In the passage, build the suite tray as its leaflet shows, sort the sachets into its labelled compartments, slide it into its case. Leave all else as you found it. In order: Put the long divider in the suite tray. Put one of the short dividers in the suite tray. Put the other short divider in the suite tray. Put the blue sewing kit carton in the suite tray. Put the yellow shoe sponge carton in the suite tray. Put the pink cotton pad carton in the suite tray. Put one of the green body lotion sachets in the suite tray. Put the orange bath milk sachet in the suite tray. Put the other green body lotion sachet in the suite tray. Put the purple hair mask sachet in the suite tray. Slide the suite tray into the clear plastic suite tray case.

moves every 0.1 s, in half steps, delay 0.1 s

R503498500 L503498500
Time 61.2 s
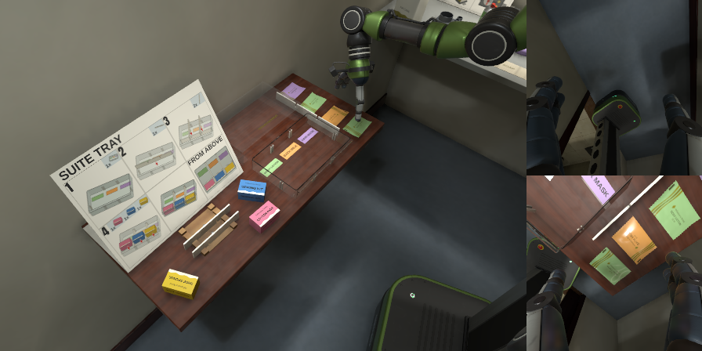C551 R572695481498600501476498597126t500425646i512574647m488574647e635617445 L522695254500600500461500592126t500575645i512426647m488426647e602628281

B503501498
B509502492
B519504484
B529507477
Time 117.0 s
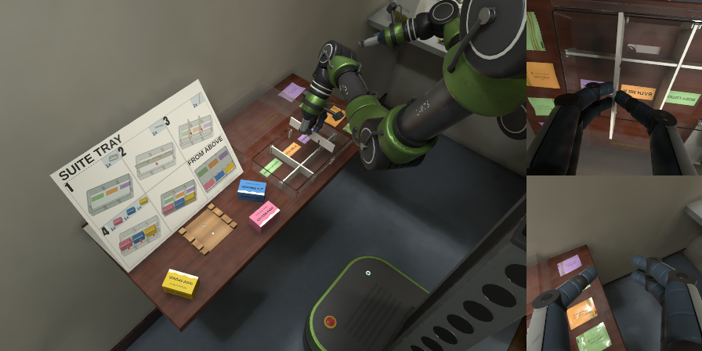C551 R588668517464564567588500547044t500469645i512530647m488530647e651639406 L542702454503599511433510426000t500508644i512493645m488494646e566632376

L501508496
L501512496
L502512494
L503514495
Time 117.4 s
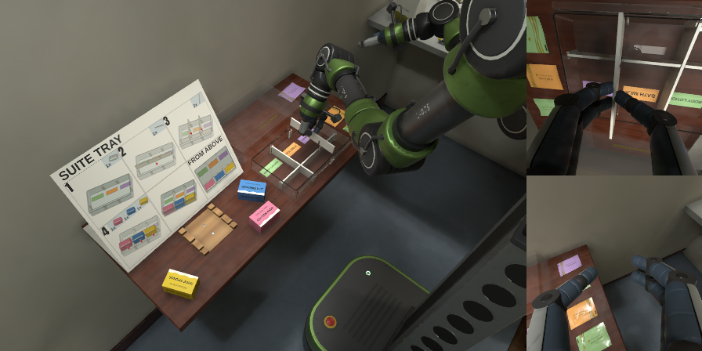C551 R588668517464564567588500547044t500469645i512530647m488530647e651639406 L542703454507599515432515428000t500508644i512493645m488494646e566633374

L503514495
L503514495
L502514497500500497500
L500514497
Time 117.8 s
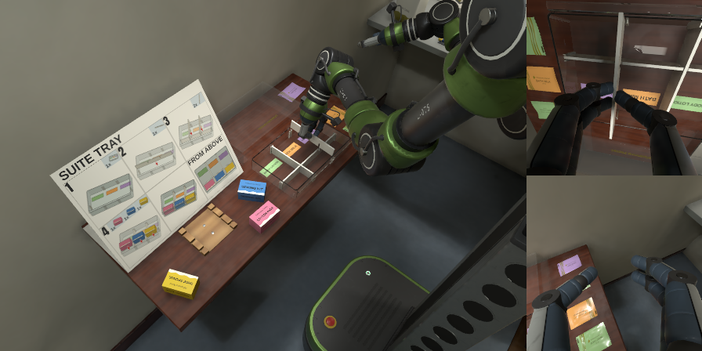C551 R588668517464564567588500547044t500469645i512530647m488530647e651639406 L542705453507599515432515428000t500508644i512493645m488494646e566633374

L498514499498500496500
L498514499496500495500
L497514500496500495500
L497514500496500495500t500477488m500523487
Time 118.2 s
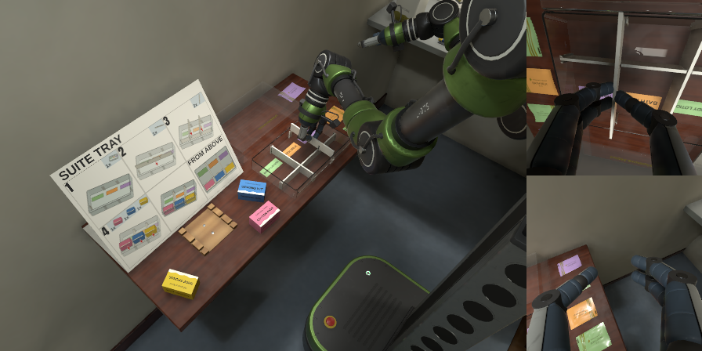C551 R588668517464564567588500547044t500469645i512530647m488530647e651639406 L542708453509599513432516428000t500508644i512493645m488494646e565632376

L498514499
L498514499
L500514497498500499500
L501514498
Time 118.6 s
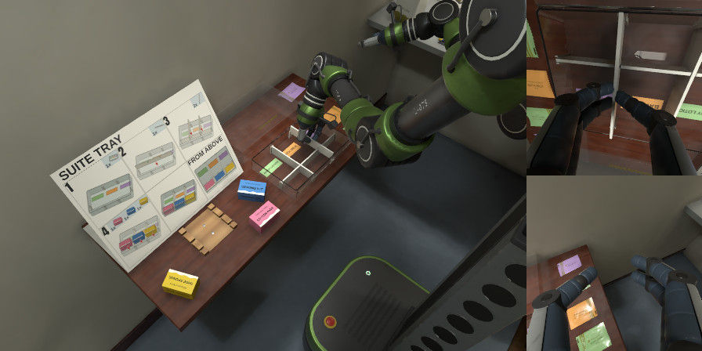C551 R588668517464564567588500547044t500469645i512530647m488530647e651639406 L542710454511599512433516428000t500508644i512493645m488494646e564631378

L501514498
L501514498
L500514497
L500514497
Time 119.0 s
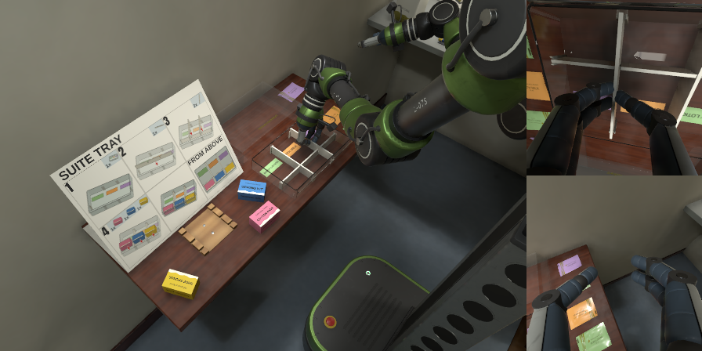C551 R588668517464564567588500547044t500469645i512530647m488530647e651639406 L542713454511599511433516428000t500508644i512493645m488494646e564631379

L500514497
L500514497
L500512497
L500498497
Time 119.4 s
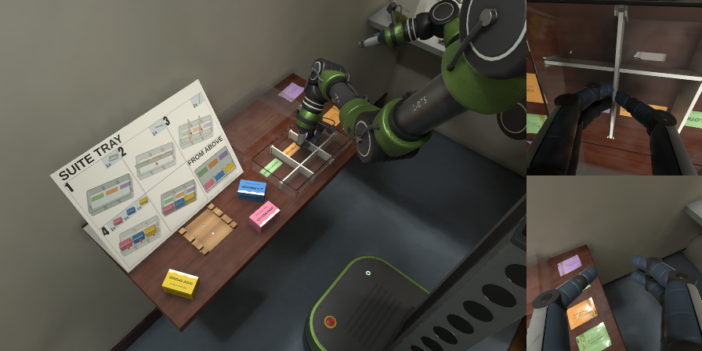C551 R588668517464564567588500547044t500469645i512530647m488530647e651639406 L542715454511599511433516428000t500508644i512493645m488494646e564630380

hold
hold
hold
hold
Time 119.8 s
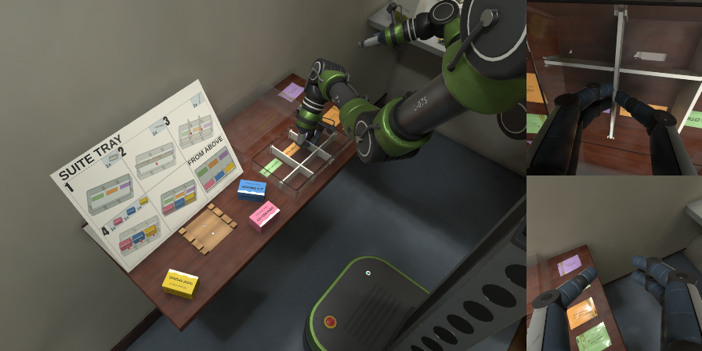C551 R588668517464564567588500547044t500469645i512530647m488530647e651639406 L542715454511599511433516428000t500508644i512493645m488494646e564630380

hold
L501500498t500481490i500517491m500519490
L501502498t500493497i500507497m500508497
Lt500501500i500499500m500499500
Lt500502500i500498500m500498500
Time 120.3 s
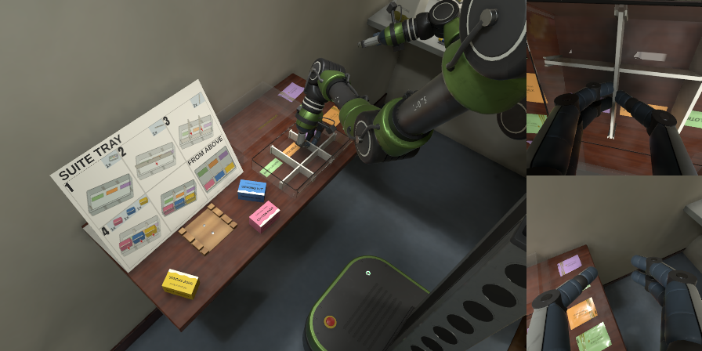C551 R588668517464564567588500547044t500469645i512530647m488530647e651639406 L542715454511599511433516428000t500509644i512493646m488493647e564630380

Lt500503500i500497500m500497500
L500498497t500504500i500496500m500496500
L500474497t500513500i500488500m500486499
L501450496503498500500t500520501i500480501m500479500
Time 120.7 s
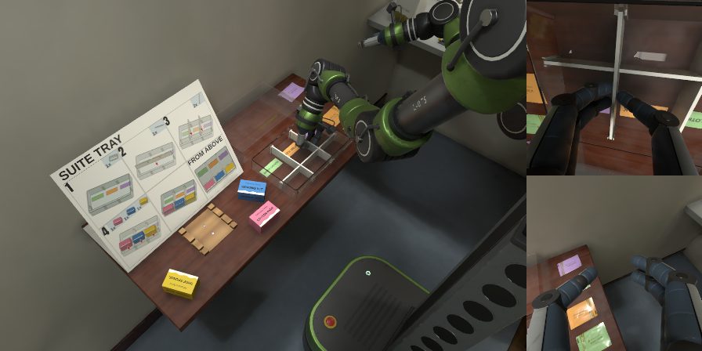C551 R588668517464564567588500547044t500469645i512530647m488530647e651639406 L542715454511599511433516428006t500513644i512489646m488490647e564630379

L500438490512482501500t500526501i500474501m500474500
L495440482522464500500t500528501i500472501m500472501
L487442469528446498500t500524500i500475500m500475500
L477444457533432491500t500515500
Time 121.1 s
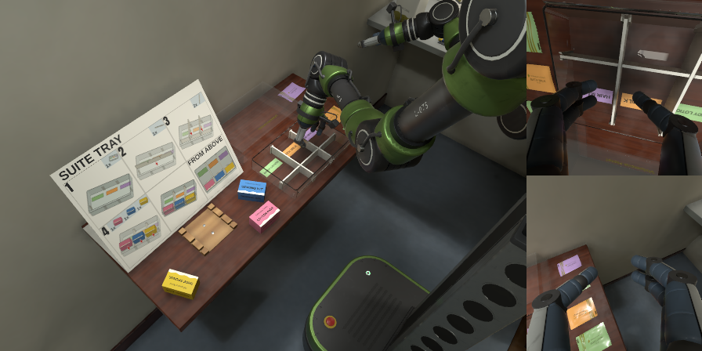C551 R588668517463564567588500547044t500469645i512530647m488530647e651639406 L541706453509598519441520422063t500542646i512461647m488461647e565634371

L464450443534424482500
L449460433533418474500
L440470426531416463500
L432478423530418457500
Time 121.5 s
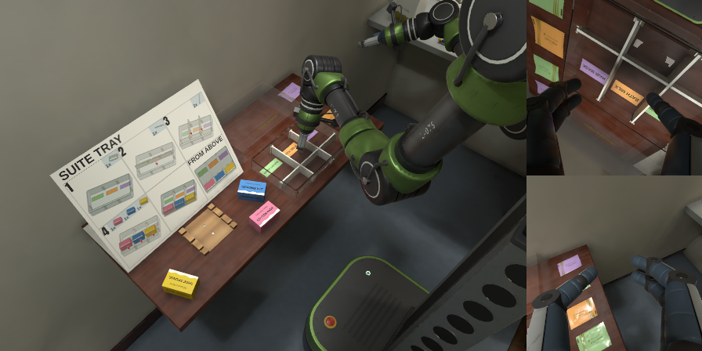C551 R588668517463564567588500547044t500469645i512530647m488530647e651639406 L535699445506592539478539411086t500552646i512449647m488449647e565638356

L428484425530420453500
L424488427532422451500
L422488431530422450500
L420488429531422449500
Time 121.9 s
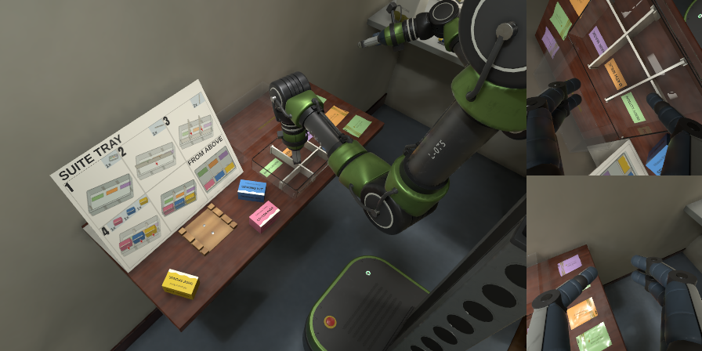C551 R588668517463564567588500547044t500469645i512530647m488530647e651639406 L524696434507582557528553420086t500552646i512449647m488449647e566640346

L420492427529422447500
L418496425528422446500
L421508421525422444500
L425520418520426441500
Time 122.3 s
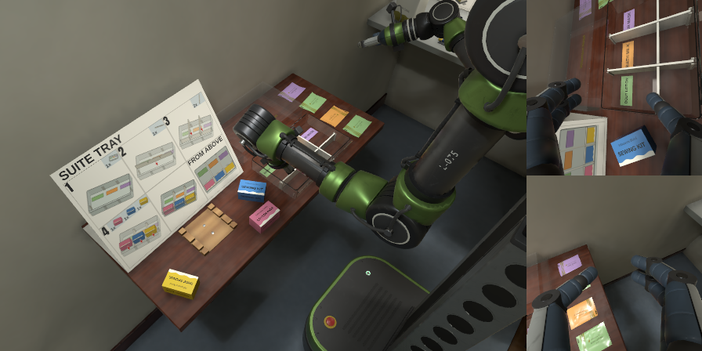C551 R588668517463564567588500547044t500469645i512530647m488530647e651639406 L511695423502571571572548450086t500552646i512449647m488449647e567640342

L435536418515434440500
L445544425511444442500
L462542436507460451500
L474534453505472462500
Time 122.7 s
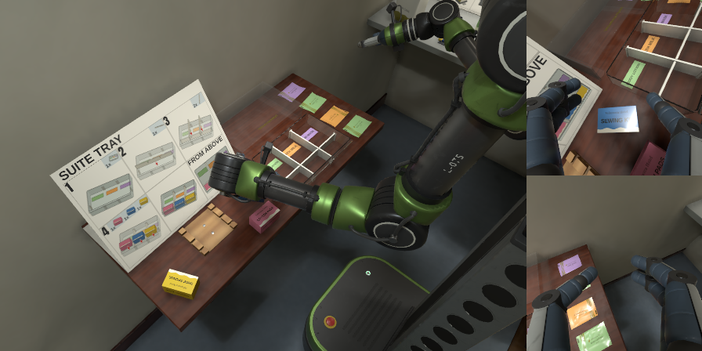C551 R588668517463564567588500547044t500469645i512530647m488530647e651639406 L501700411498565576596523483086t500552646i512449647m488449647e563639342

L488522472502484477500
hold
L499504494
hold
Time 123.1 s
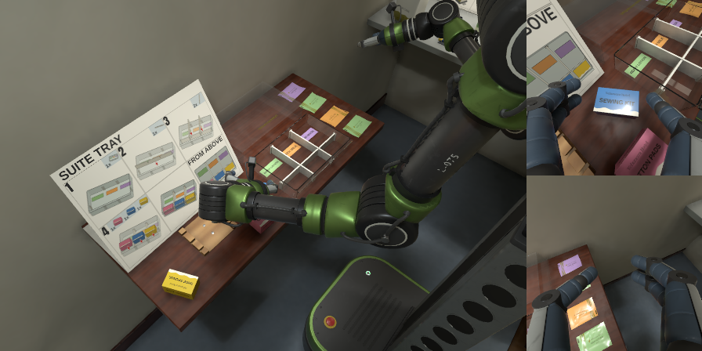C551 R588668517464564567588500547044t500469645i512530647m488530647e651639406 L498704407499564577599510492086t500552646i512449647m488449647e560639342

hold
hold
L507518507
L511534515498498499500
L511548515
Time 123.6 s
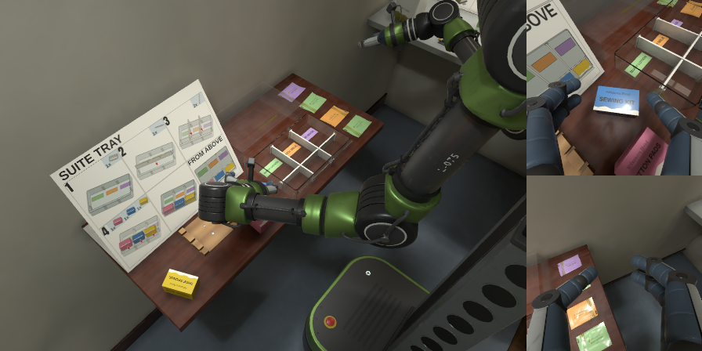C551 R588668517464564567588500547044t500469645i512530647m488530647e651639406 L498705407499564577599510492086t500552646i512449647m488449647e559639343

L508550513
L503538507499498502500
hold
hold
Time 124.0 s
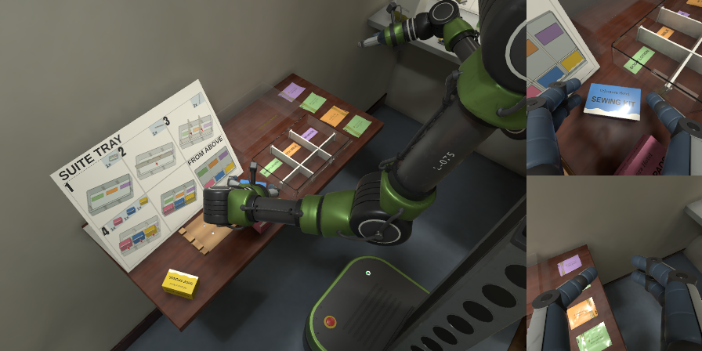C551 R588668517464564567588500547044t500469645i512530647m488530647e651639406 L499712409499564576599510493086t500552646i512449647m488449647e557639344

hold
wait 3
L503498500
hold
hold
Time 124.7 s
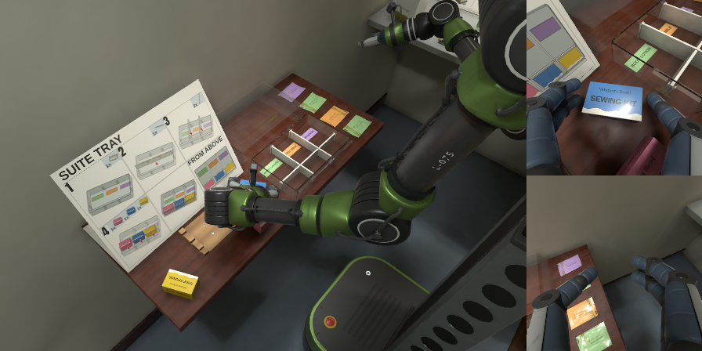C551 R588668517464564567588500547044t500469645i512530647m488530647e651639406 L499713410498565576599510494086t500552646i512449647m488449647e557639344

hold
L502500501t500492500i500508500m500508500
L502502501t500489500i500512500m500512500
Lt500489500
L501496498i500506500m500506500
L501476498t500482498i500512499m500514499
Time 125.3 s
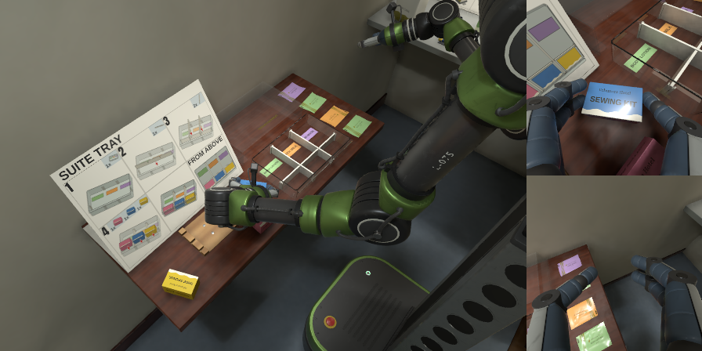C551 R588668517464564567588500547044t500469645i512530647m488530647e651639406 L499713410498565576599510494069t500544646i512459647m488456647e557639344

L507450500500498500500t500471494i500519497m500523497
L526420511500484500500t500471493i500519497m500525496
L550400526500466500500i500514497m500528496
L587398544500448500500t500485497i500503499m500525497
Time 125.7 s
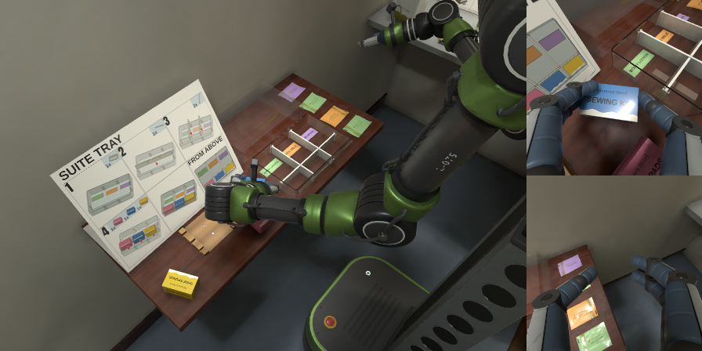C551 R588668517464564568588500547044t500469645i512530647m488530647e651639406 L501706411495565576599510497054t500536645i512477644m488452647e566640341

L615404559502434501500t500493499i500494501m500522498
L629424563503430500500t500496500i500490502m500519499
L627442562504430501500t500497500i500490502m500516499
L618460558506436499500t500498501i500491502m500513500
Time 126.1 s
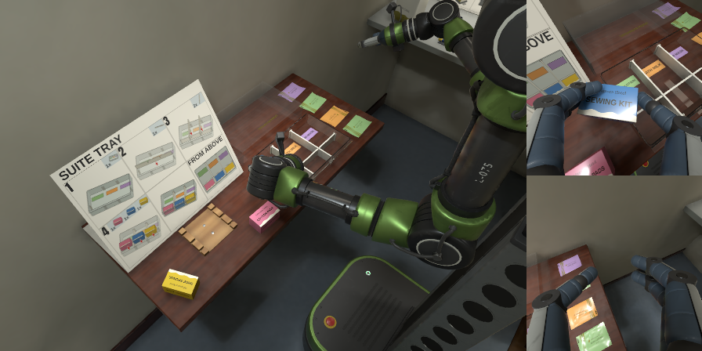C551 R588668517464564568588500547044t500469645i512530647m488530647e651639406 L517692420470566569595511530058t500538645i512473645m488453647e589638326

L604478551506444499500t500497500m500511500
L591492544506450499500t500497500i500495501
L583502541504454501500i500498500
L579508541504458501500t500493499i500501499m500514499
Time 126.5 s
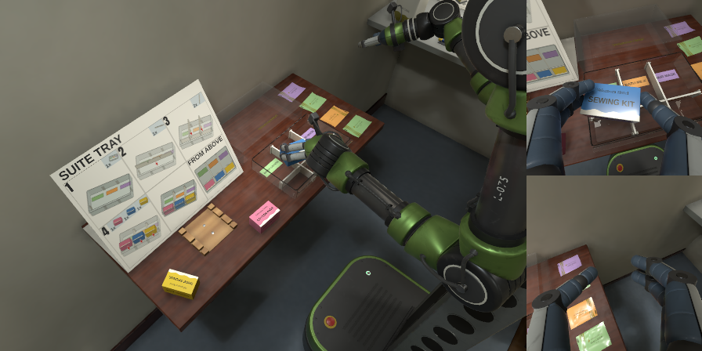C551 R588668517464564568588500547044t500469645i512530647m488530647e651639406 L532689427450566556581511558064t500541646i512466647m488455647e586635311

L573520539504460501500t500490499i500504499m500515499
L568530538504464501500t500488498i500505499m500516498
L559538534506468499500t500489499i500503500m500514499
L545542527506478499500t500491499i500501500m500513499
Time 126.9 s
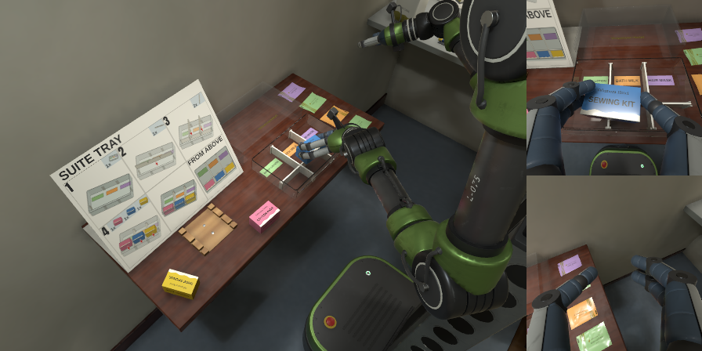C551 R588668517464564568588500547044t500469645i512530647m488530647e651639406 L542693433438565544566512574061t500541645i512469646m488455647e575636312

L529538515506486499500t500494500i500498501m500512500
L515528506t500495500i500496501m500511500
Lt500496500i500496501m500510500
hold
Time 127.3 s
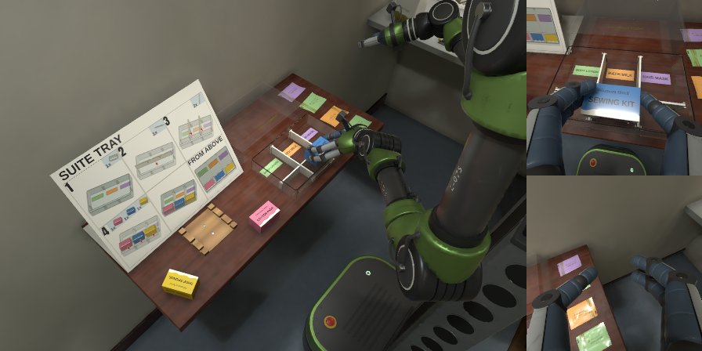C551 R588668517464564567588500547044t500469645i512530647m488530647e651639406 L546699436435564540560510580063t500541645i512467646m488455647e572637316

Lt500494500i500499500m500512499
Lt500491499i500502499m500514498
Lt500489499i500504499m500515498
L500500500
L496504502497502500500i500502500m500513499
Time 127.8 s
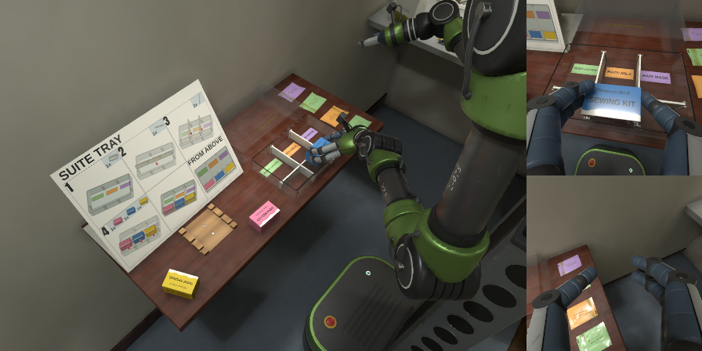C551 R588668517464564567588500547044t500469645i512530647m488530647e651639406 L546699436435564541560510580062t500541646i512468646m488456646e572637316

L494510505t500492499i500499500m500512499
L495520504497502500500t500494500i500497501m500511500
L499524502t500495500i500496501m500510500
L505522496m500509500
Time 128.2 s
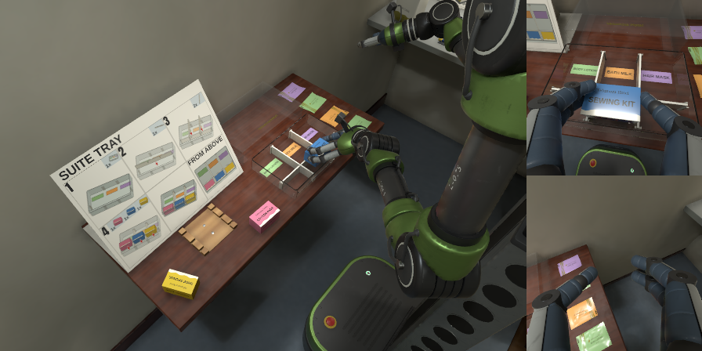C551 R588668517464564567588500547044t500469645i512530647m488530647e651639406 L546701436435565540560511579063t500541646i512468646m488455647e572638318

L507520493i500499500m500510500
L507528493t500491499i500502499m500513499
L506536495t500489499i500504499m500515499
L504536498
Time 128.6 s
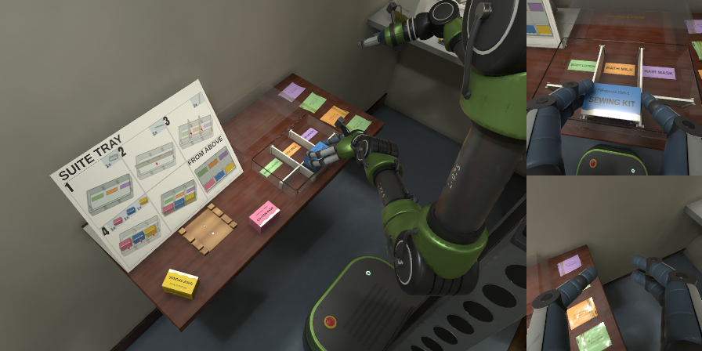C551 R588668517464564567588500547044t500469645i512530647m488530647e651639406 L546705436435565540560511579063t500542646i512467646m488456647e572638318

L502528497i500502500m500514499
L502518497t500492499i500499500m500512499
Lt500494499i500498500m500511499
L501502498t500495499i500496500m500510499
